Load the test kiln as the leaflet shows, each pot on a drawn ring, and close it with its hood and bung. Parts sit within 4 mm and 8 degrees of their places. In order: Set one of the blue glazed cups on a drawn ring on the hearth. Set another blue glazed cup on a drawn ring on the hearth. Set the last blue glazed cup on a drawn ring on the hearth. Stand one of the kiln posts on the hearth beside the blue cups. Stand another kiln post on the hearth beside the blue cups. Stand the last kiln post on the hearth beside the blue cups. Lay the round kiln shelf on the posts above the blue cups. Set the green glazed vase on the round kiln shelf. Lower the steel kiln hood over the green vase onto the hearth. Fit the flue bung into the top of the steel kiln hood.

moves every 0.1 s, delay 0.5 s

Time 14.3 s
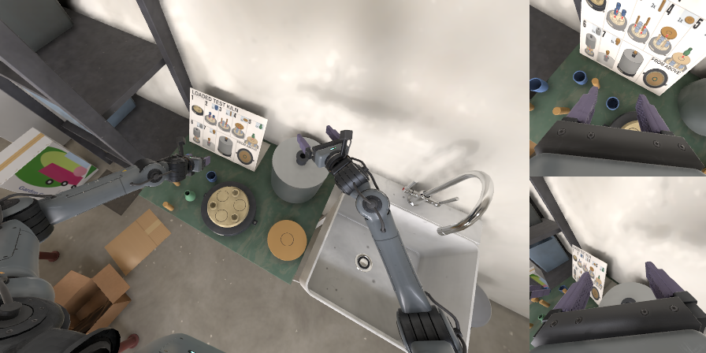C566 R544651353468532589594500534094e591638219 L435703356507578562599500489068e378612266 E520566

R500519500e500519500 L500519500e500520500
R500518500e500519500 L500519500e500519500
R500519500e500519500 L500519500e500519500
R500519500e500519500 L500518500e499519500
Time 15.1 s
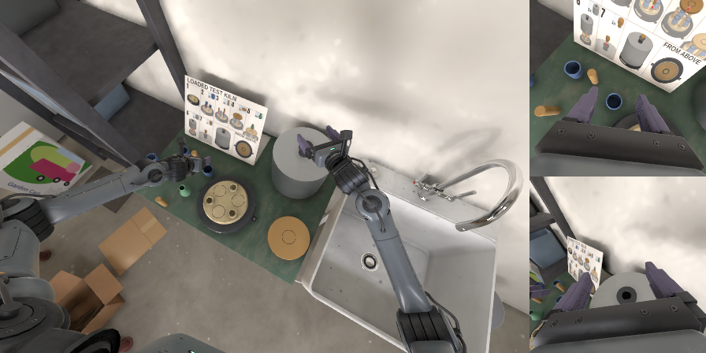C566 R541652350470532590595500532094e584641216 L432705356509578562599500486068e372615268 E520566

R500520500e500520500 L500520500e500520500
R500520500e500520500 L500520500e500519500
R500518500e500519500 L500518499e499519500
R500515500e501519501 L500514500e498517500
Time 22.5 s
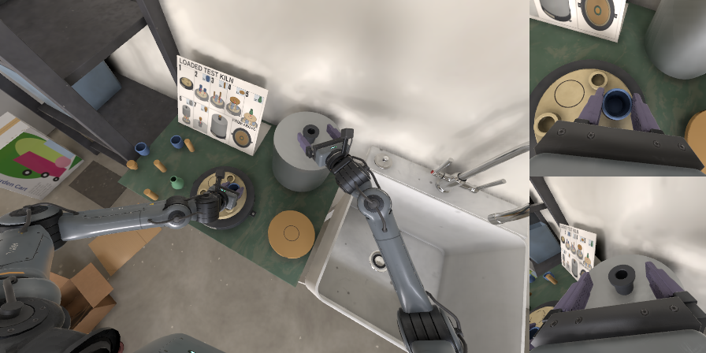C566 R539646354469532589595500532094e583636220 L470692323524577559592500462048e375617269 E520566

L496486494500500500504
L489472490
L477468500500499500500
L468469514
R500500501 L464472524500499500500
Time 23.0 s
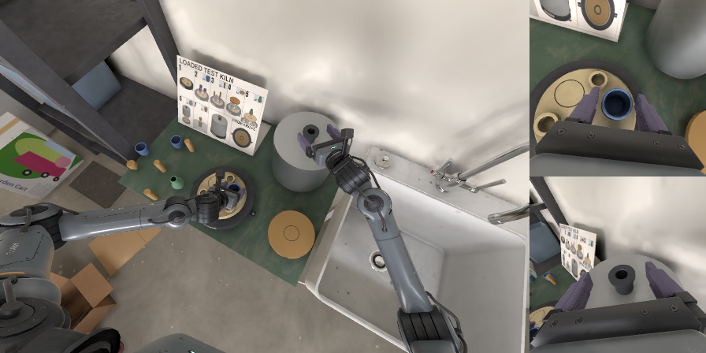C566 R539646354469532589595500532094e583636220 L470693323524577559592500462064e375617269 E520566

L463475528500498500500
L464478530500498500500
L464479532500498500500
L463481534500497500500
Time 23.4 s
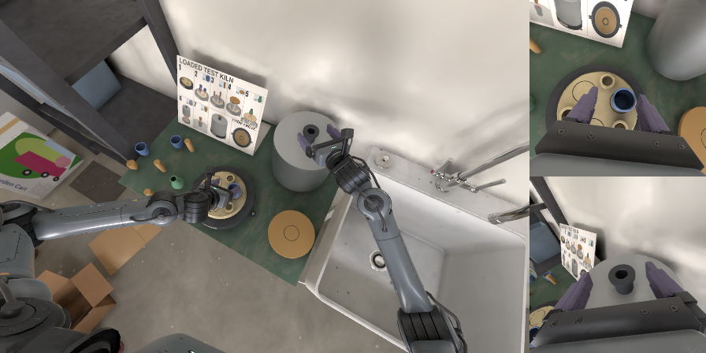C566 R539646354469533589595500532094e583636220 L461679324524577560593500463068e366606268 E520566

L463484535500497500500
L464487535501497500500
L464490536501497500500
L463493537
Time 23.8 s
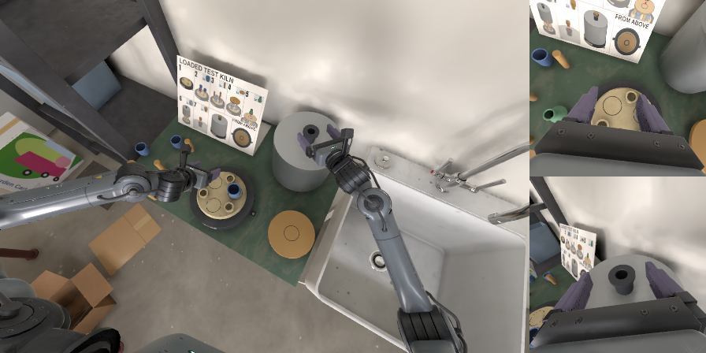C566 R539646354469532589595500532094e583636220 L446670335522576560594500465068e360594268 E520566

L463497537500498500500
L463503537500497500500
L465509536501497500500
L467517535501497500500
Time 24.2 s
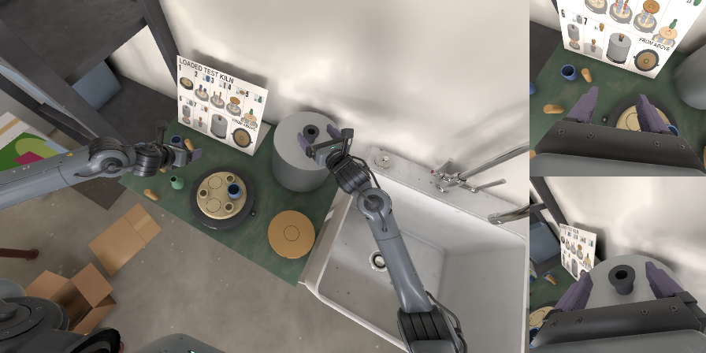C566 R539646354469532589595500532094e583636220 L428663353519576562595500470068e356583267 E520566

L470525532501497500500
L475534527
L479541521500498500500
L485546515500498500500
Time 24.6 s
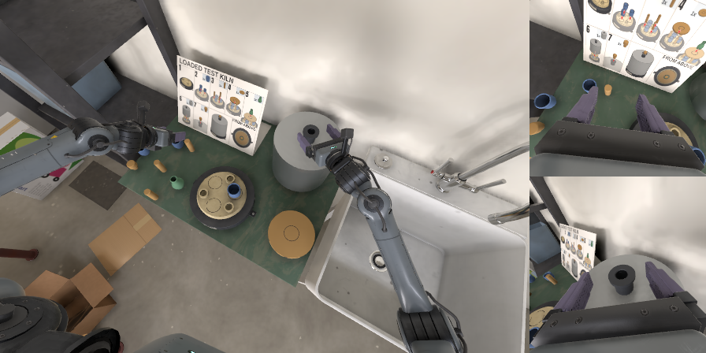C566 R539646354469532589595500532094e584636220 L413663367518576563596500473068e357583267 E520566

L491548510501498501500
L496543505
L499534501
L499519500500499500500
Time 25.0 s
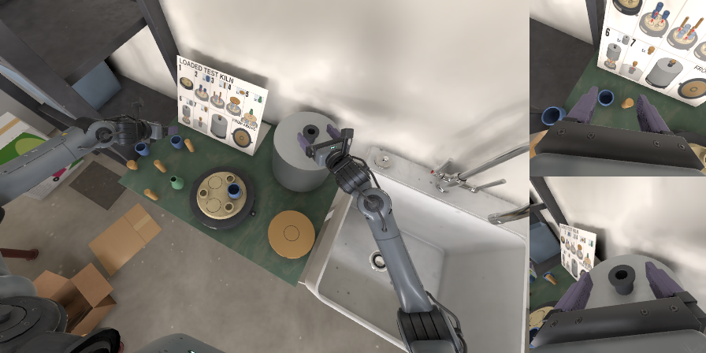C566 R539646354469532589595500532094e583636220 L401676381516575564597500476068e362592271 E520566

hold
hold
hold
L502510505
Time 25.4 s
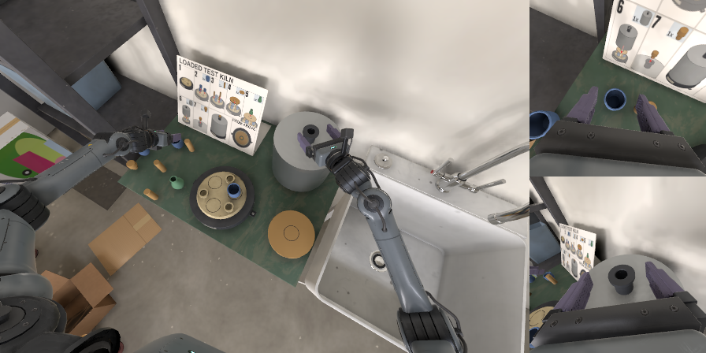C566 R539646354469533589595500532094e583636220 L397695385514575564598500478068e371605275 E520566

L503520510
L504520510
L502515507
L500508504
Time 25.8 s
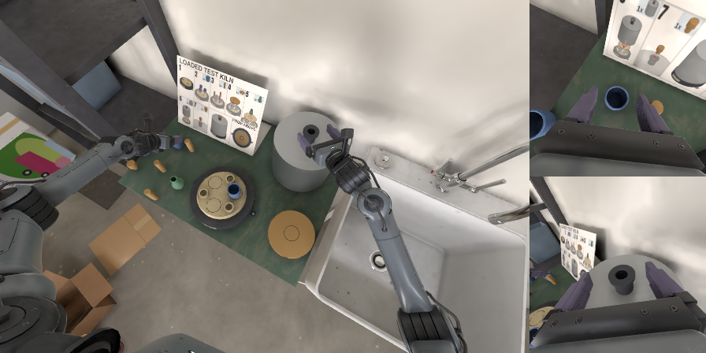C566 R539646354469532589595500532094e583636220 L397698385514575564598500479068e373608276 E520566

hold
hold
L500500500500500500474
hold
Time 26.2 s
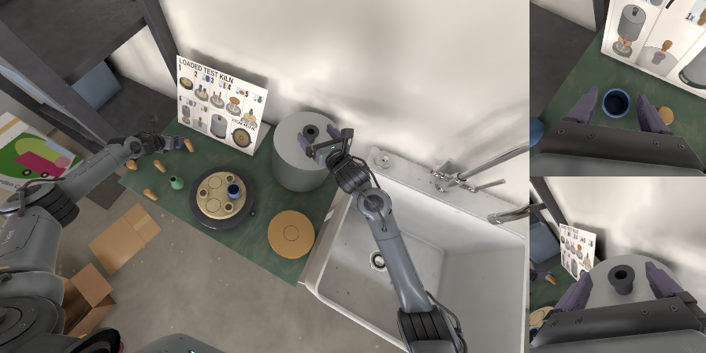C566 R539646354469533589595500532094e583636220 L398705388514575564598500479068e380612279 E520566

hold
hold
hold
hold
hold
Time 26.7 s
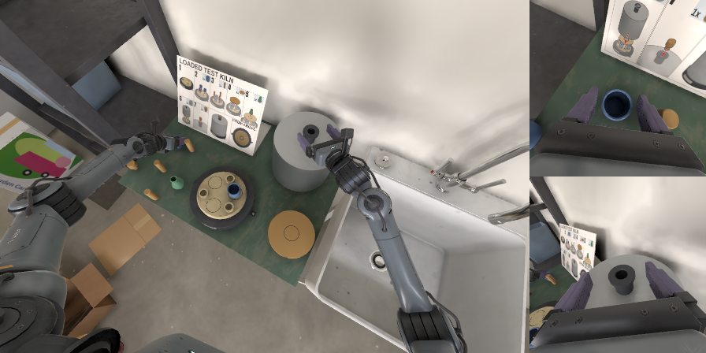C566 R539646354469532589595500532094e583636220 L398707389514575564598500479068e382614280 E520566

hold
L500486500
L501471499
L502459496
L508454491500500500500
L516456483500499500500
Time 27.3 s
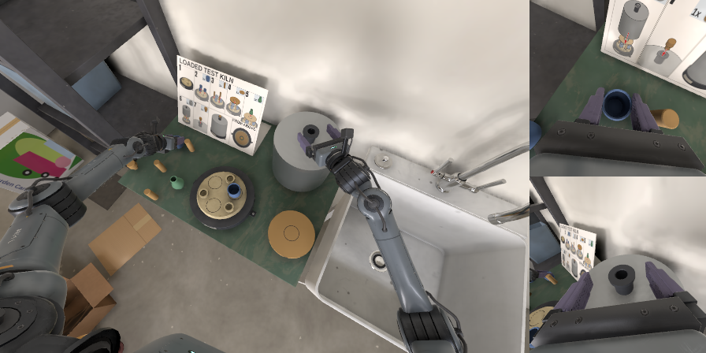C566 R539646354469532589595500532094e583636220 L398707389514575564598500479047e382613281 E520566

L523462476
L530472469
L533482465500499500500
L535491463
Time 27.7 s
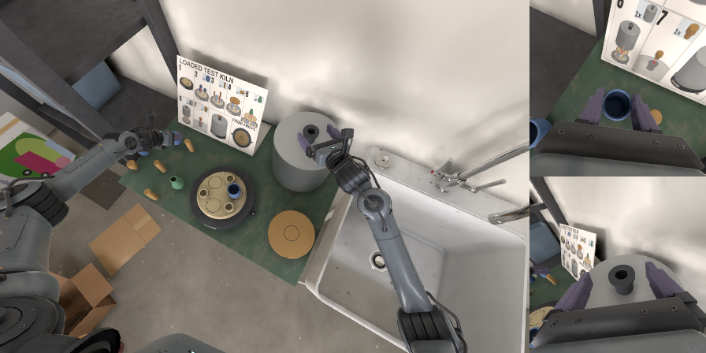C566 R539646354469532589595500532094e583636220 L399696388514575564598500479047e375607278 E520566

L537497462500499499500
L537503462
L536506462500499500500
L536510462
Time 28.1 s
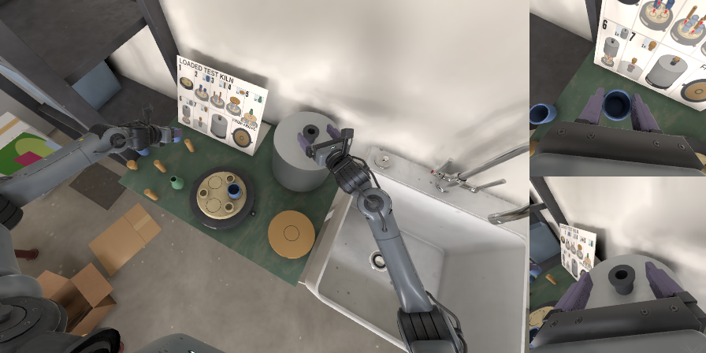C566 R539646354469532589595500532094e583636220 L408679378513575565598501480047e364597272 E520566

L535512463
L534514464
L532515467500499500500
L526513473
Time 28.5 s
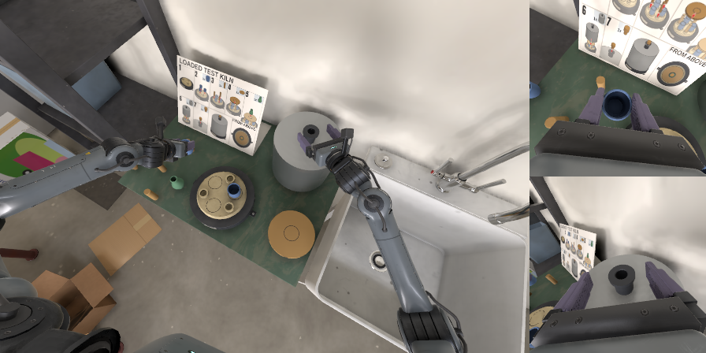C566 R539646354469532589595500532094e583636220 L424677361512575565598500482047e361595269 E520566

L519510480
L509505489
hold
hold
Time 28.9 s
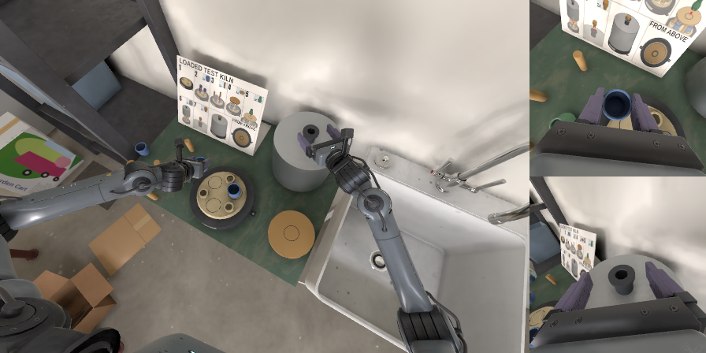C566 R539646354469533589595500532094e583636220 L441683342511575565599500483047e365604267 E520566

hold
hold
hold
L500504501
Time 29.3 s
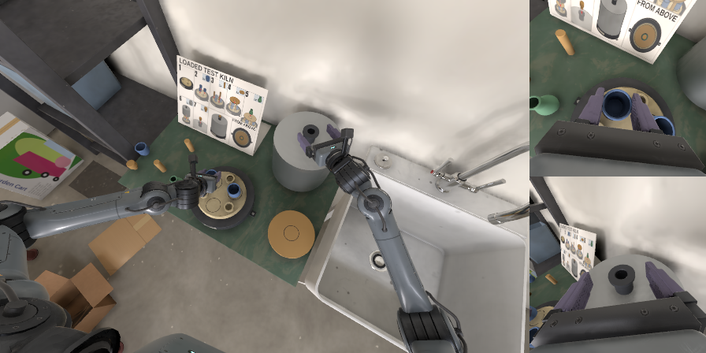C566 R539646354469533589595500532094e583636220 L448686335511575565599500484047e366608267 E520566

L500509501
L501511500
L500511500
L500508500
L500507500500500500517
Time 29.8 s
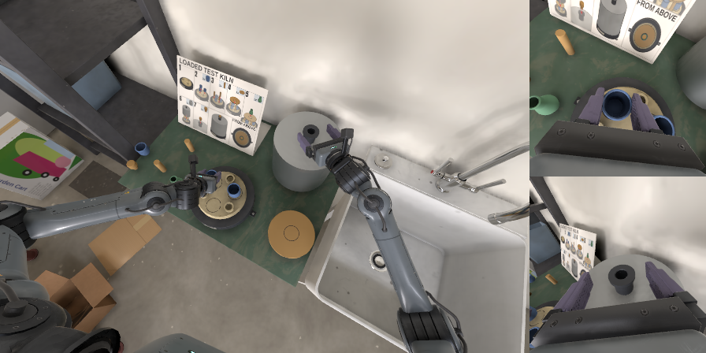C566 R539646354469532589595500532094e583636220 L448686335511575565599500483047e366608267 E520566

hold
hold
hold
hold
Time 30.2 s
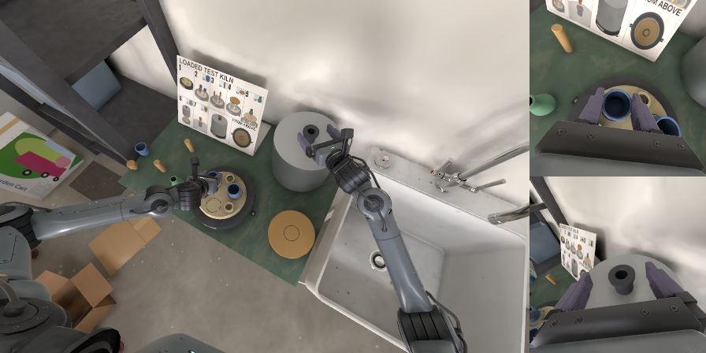C566 R539646354469533589595500532094e583636220 L448690335511575565599500484047e368610267 E520566

hold
hold
hold
L497486496500500500504
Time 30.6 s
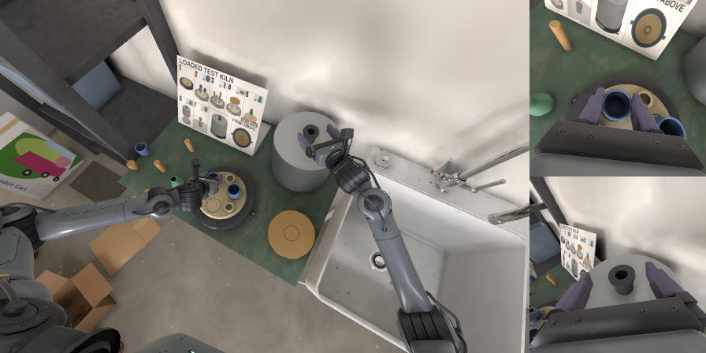C566 R539646354469532589595500532094e583636220 L448692335511575565599500484050e368611266 E520566

L492473493500499500500
L476476503499494500500
L461486515499489500500
L454493522499485500500
L452498524498483500500
